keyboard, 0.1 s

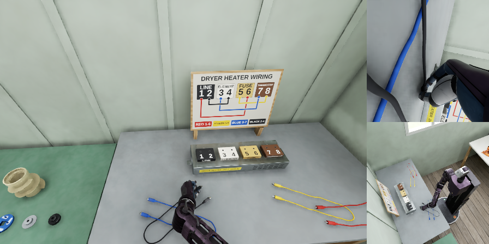R 58 707 336, 68 60 43, -54 0 84, 1, tips 13 29 104, 14 50 106, 6 37 57, -8 34 51, -18 33 46. Base. Head -3 42. Camera 1538, 0 67 74, 100 0 0

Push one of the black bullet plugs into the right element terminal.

> x1
